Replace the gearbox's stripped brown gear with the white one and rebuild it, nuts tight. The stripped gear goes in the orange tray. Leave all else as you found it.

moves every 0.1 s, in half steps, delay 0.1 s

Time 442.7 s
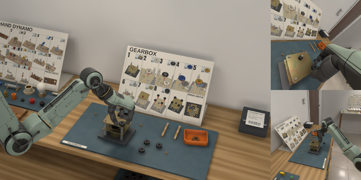C532 R499743574501600500596499529015t520533648i521580650m508553578r487551569e407723517

R501500498500428500500m500497505r500499507
R503500499503428499500m500498505r500500505
R503500499502428501500m500499504r500500504
R503498499502430501500
R500500500502430501500m500501502
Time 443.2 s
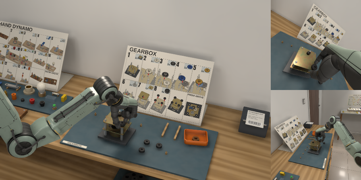C532 R499743574501600501555498583014t520532648i521581650m508551587r487549579e413722514

R500500500499428502500
R502500501499428502500t500502501i500496500m500501502
R503500499501428503500t499503501i500495500
R503500499501428503500t499504500i500495500
R500498500499430502500t500502499i500497499
